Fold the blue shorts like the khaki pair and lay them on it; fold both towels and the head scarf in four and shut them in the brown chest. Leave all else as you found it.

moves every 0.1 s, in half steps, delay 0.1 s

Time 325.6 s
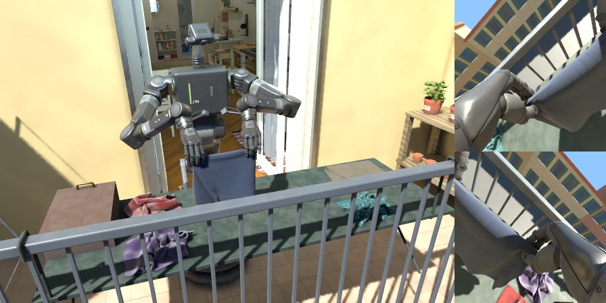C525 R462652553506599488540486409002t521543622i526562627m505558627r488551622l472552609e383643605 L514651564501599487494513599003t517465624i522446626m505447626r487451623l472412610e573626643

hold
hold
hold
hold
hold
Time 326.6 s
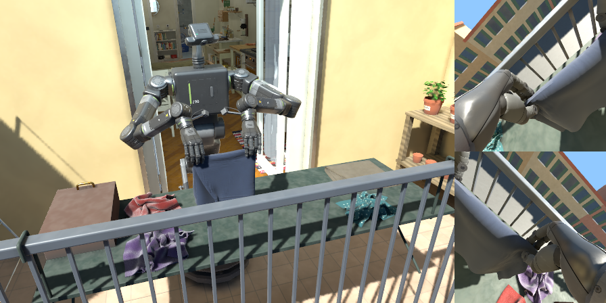C525 R462652553506599488540486409002t521543622i526562627m505558627r488551622l472552609e383643606 L514651564501599487494513599003t517465624i522446626m505447626r487451623l472412610e573626643

B498516501
B497521501
B496526501
B495531501
B495536501
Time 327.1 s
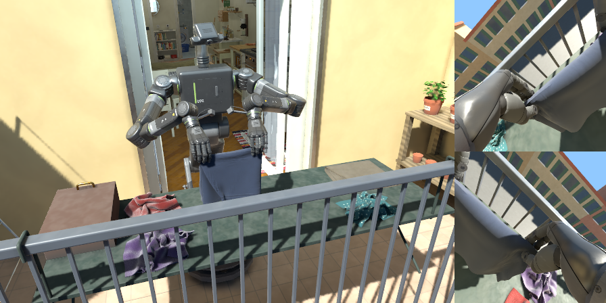C525 R472652556506599488540486409002t521543622i526562627m505558627r488551622l472552609e394643609 L524651567501599487493513599003t517465624i522446626m505447626r487451623l472412610e584626647

B494540502
B494545502
B493550502
B492554502
B491557502
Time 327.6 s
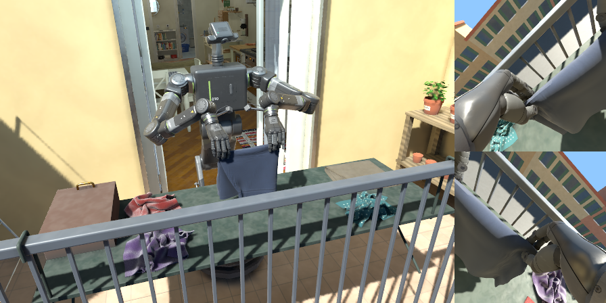C525 R494652564506599488541486410002t521543622i526562627m505558627r488551622l472552609e418643617 L546651575501599487493513599003t517465624i522446626m505447626r487451623l472412610e607626656

B492560502
R499496502 B492563502
B491566503
B490567503
B490570503
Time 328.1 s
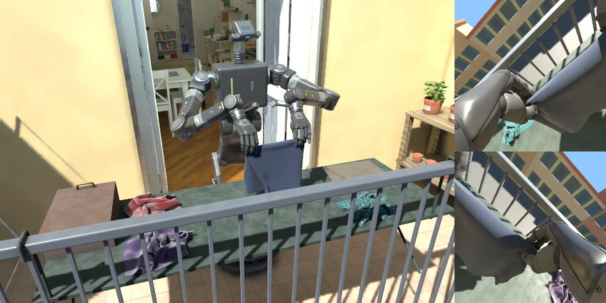C525 R526652575506599488542486410002t521543622i526562627m505558627r488551622l472552609e449643628 L578652587501599487492513599003t517465624i522446626m505447626r487451623l472412610e638626668

B489571502
B489573503
B489573503
B490572503
B490572502
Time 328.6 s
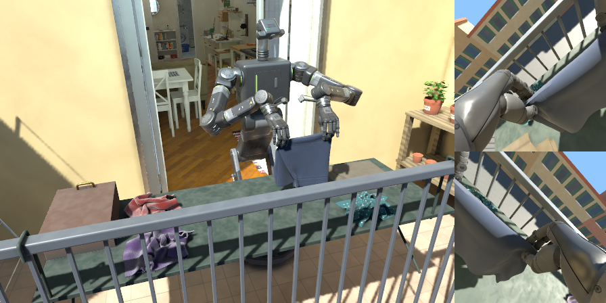C525 R562651589506599488542486410002t521543622i526562627m505558627r488551622l472552609e485643641 L614651602501599487491513599003t517465624i522446626m505447626r487451623l472412610e674626683

B490571503
B490570503
B490569503
B491566502
B491564502
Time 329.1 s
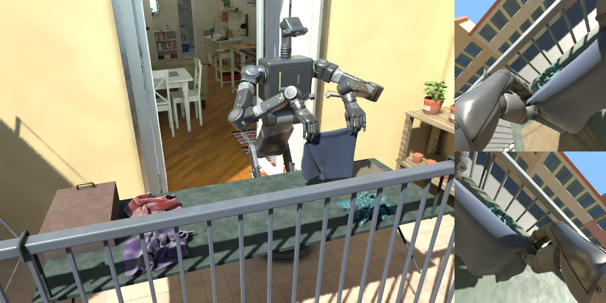C525 R598652603506599488543486411002t521543622i526562627m505558627r488551622l472552609e520643654 L650651616501599487490513599003t517465624i522446626m505447626r487451623l472412610e708626698

B491561502
B491558502
B492554503
B493550502
B494547502
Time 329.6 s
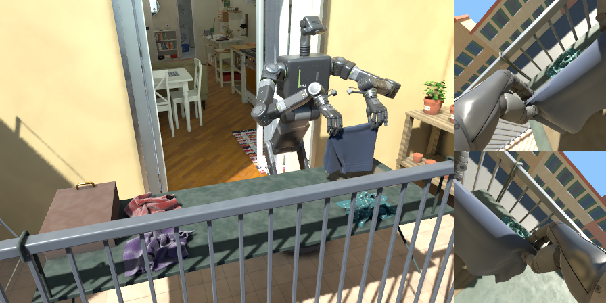C525 R627651615506599488544486411002t521543622i526562627m505558627r488551622l472552609e548643664 L679651628502599487489513599003t517465624i522446626m505447626r487451623l472412610e736626710

B494542501
B495538502
B495532501
B496528501
B497522501
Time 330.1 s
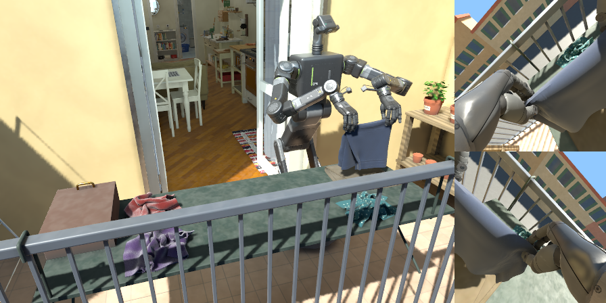C525 R646652622506599488544486411002t521543622i526562627m505558627r488551622l472552609e565643671 L698652636502599487489513598003t517465624i522446626m505447626r487451623l472412610e753626718

B498517501
B498511501
B499506500
hold
hold
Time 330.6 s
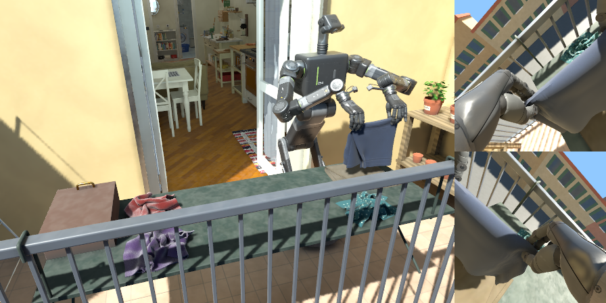C525 R653652625506599488545486412002t521543622i526562627m505558627r488551622l472552609e571643673 L705651638502599487488513598003t517465624i522446626m505447626r487451623l472412610e758626720

hold
hold
hold
hold
hold
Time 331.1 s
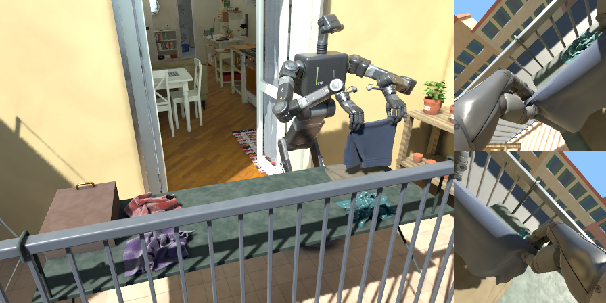C525 R652652625506599488545486412002t521543622i526562627m505558627r488551622l472552609e571643673 L704651638502599487489513598003t517465624i522446626m505447626r487451623l472412610e758626720

hold
hold
hold
R499498502
hold
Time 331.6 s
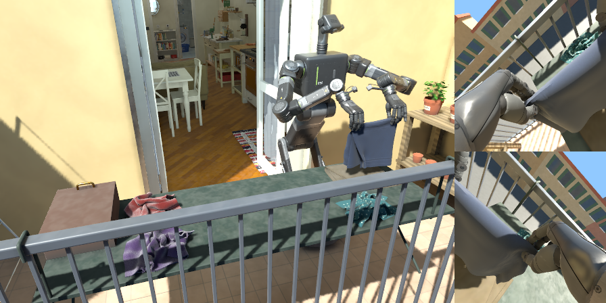C525 R652652625506599488545486412002t521543622i526562627m505558627r488551622l472552609e571643673 L704651638502599487488513598003t517465624i522446626m505447626r487451623l472412610e758626720

hold
hold
hold
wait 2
R496496489498500499500 L496498489498500499500
R492496476496500498500 L494498472496500500500
